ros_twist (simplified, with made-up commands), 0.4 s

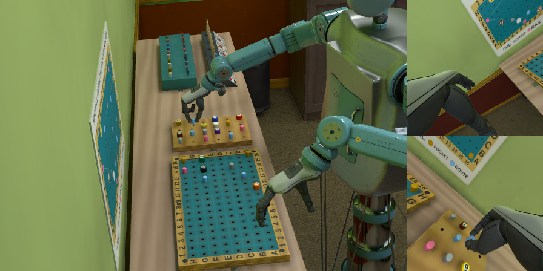R 423 -586 82, 6 -2 -100, 97 -25 6, 3, tips 15 32 125, 16 57 126, 6 44 69. L 416 344 328, 0 0 -100, -100 0 0, 96, tips 15 12 123, 21 -106 124, 4 -106 125. Base. Camera 815 1382 1189, -18 -84 -51, -97 25 -6

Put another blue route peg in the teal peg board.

right_twist: {linear: {x: -0.007, y: 0.214, z: 0.002}, angular: {x: 0.00, y: 0.00, z: 0.00}}
right_gripper: {position: 0.000}
right_thumb: {thumb_x: 0.000, thumb_y: 0.000, thumb_z: 0.000}
right_index: {index_x: 0.000, index_y: 0.000, index_z: 0.000}
right_middle: {middle_x: 0.000, middle_y: 0.000, middle_z: -0.007}
left_twist: {linear: {x: 0.000, y: 0.000, z: 0.000}, angular: {x: 0.00, y: 0.00, z: 0.00}}
left_gripper: {position: 0.096}
left_thumb: {thumb_x: 0.000, thumb_y: 0.000, thumb_z: 0.000}
left_index: {index_x: 0.000, index_y: 0.000, index_z: 0.000}
left_middle: {middle_x: 0.000, middle_y: 0.000, middle_z: 0.000}
cmd_vel: {linear: {x: 0.000, y: 0.000}, angular: {z: 0.000}}
